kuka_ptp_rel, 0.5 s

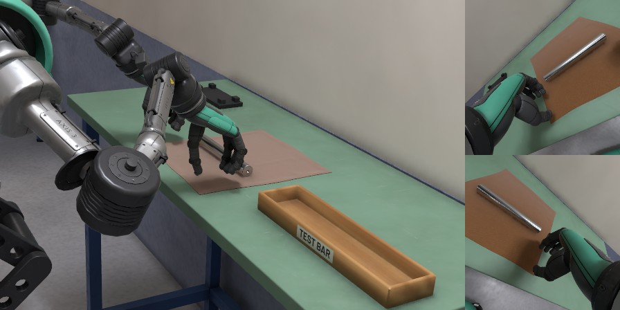R joints 40 56 -40 132 37 -87 56, 450 -178 907, -1 0 -100, 100 0 -1, 40, tips 15 19 124, 21 74 126, 4 74 125, -12 75 122, -28 77 109. L joints 90 42 -91 125 44 -84 86, 455 57 910, 0 0 -100, -100 0 0, 40, tips 15 -20 125, 21 -75 126, 4 -74 125, -13 -75 122, -27 -77 109. Torso joints 238. Base. Camera -148 -1313 1427, 46 81 -36, 88 -48 5

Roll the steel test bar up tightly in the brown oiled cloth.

R: PTP_REL {A1 -3.26, A2 -1.48, A3 -3.25, A4 -1.94, A5 -5.79, A6 3.57, A7 1.11}
R: GRIP(40.0)
L: PTP_REL {A1 -3.61, A2 -0.69, A3 -2.31, A4 -2.29, A5 -4.54, A6 2.64, A7 0.75}
L: GRIP(39.9)
